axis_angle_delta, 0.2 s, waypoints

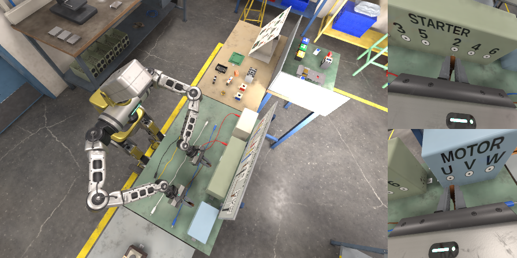R 596 -265 66, 83 0 -56, 0 -100 0, 12. L 587 -21 75, 83 1 -56, 1 -100 0, 12. Base. Camera 589 -338 1154, -16 40 -90, 89 46 5

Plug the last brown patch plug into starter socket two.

right position: 0.2 0.1 0.0; rotation: 0.07 -0.06 -1.00 0.2; gripper: 0.1
left position: 0.9 -0.2 -1.0; rotation: -0.59 -0.57 0.57 0.1; gripper: 0.0
base: 0.0 0.0 0.0
